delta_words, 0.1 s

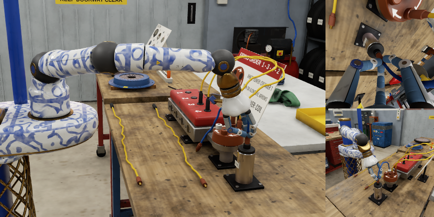R 267 444 1112, 38 92 14, 90 -40 17, 5, tips 0 -2 141, 12 10 147, -9 9 146. Base. Camera 1437, 1 31 95, 100 -2 0

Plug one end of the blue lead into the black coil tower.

R right 1 down 4 away 2 tipleft 1 close 5t500496503i491492495m506492497 B500500500
